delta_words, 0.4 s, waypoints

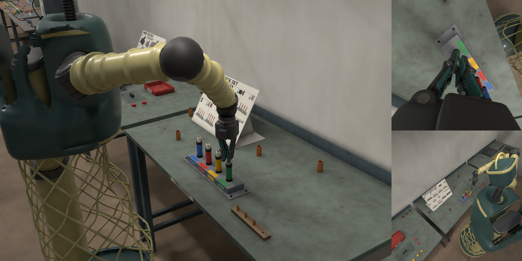R 83 802 1452, 0 100 0, -92 0 40, 8. Base. Camera 957, -2 43 90, 100 5 0

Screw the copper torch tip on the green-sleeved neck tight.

R left 4 away 4 cw 30 close 8 B500500500
